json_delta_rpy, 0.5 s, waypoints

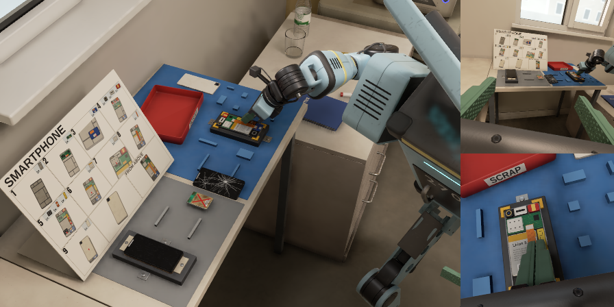R 191 -616 43, 26 -53 -81, -91 -42 -1, 0. L 412 107 252, 17 -98 -7, -98 -16 -9, 110. Base. Camera 986 257 1081, -45 -54 -71, -76 65 -1

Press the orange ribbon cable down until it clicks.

{"right": {"position": {"x": -14.0, "y": 6.4, "z": -8.5}, "grip": 0.05}, "left": {"position": {"x": -0.2, "y": 0.2, "z": -0.1}}}
